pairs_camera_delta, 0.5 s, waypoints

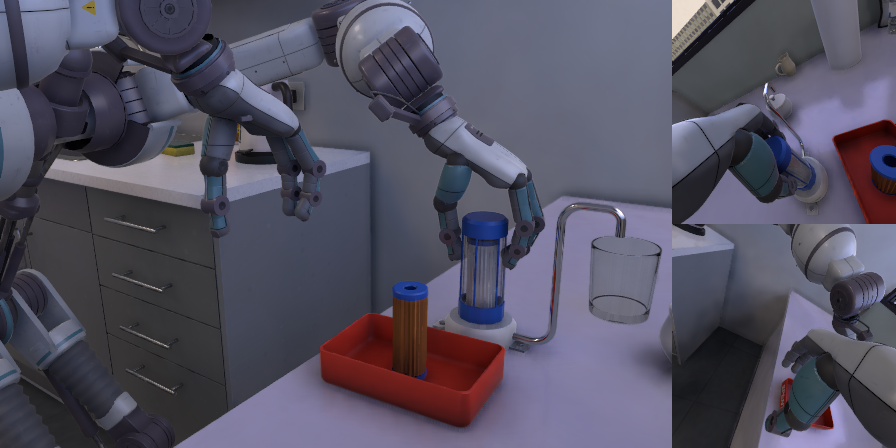R -89 -16 687, 2 96 28, 73 -21 65, 85, tips 21 5 154, 30 111 155, 6 111 155. L 189 32 751, 2 96 29, -94 -7 32, 44, tips 21 -24 153, 31 -91 155, 5 -88 155. Camera 367, -2 -96 -28

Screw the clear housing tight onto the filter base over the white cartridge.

R: position x=-1 y=+0 z=+0 rotation rx=+0.3 ry=-0.1 rz=+0.0 grip=+1 thumb thumb_x=+0 thumb_y=+0 thumb_z=+0 index index_x=+0 index_y=+0 index_z=+0 middle middle_x=+0 middle_y=+0 middle_z=+0 | L: position x=-1 y=-2 z=-1 rotation rx=+0.2 ry=+43.6 rz=+12.9 grip=-15 thumb thumb_x=+4 thumb_y=-35 thumb_z=-10 index index_x=-1 index_y=+27 index_z=-7 middle middle_x=+1 middle_y=+15 middle_z=-5
